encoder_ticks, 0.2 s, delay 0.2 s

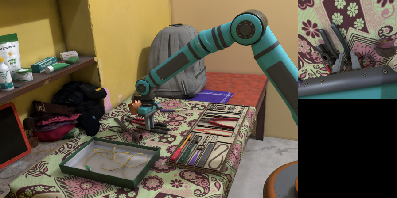R joints 42 30 95 0 55 8, 665 -546 29, 0 0 -100, 77 64 0, 22. Base. Camera 931 830 725, -18 -91 -36, -97 23 -8
2528,2388,3128,2049,2675,2142,22,0,0,2048

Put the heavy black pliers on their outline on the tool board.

2528,2395,3132,2049,2664,2146,19,0,0,2048
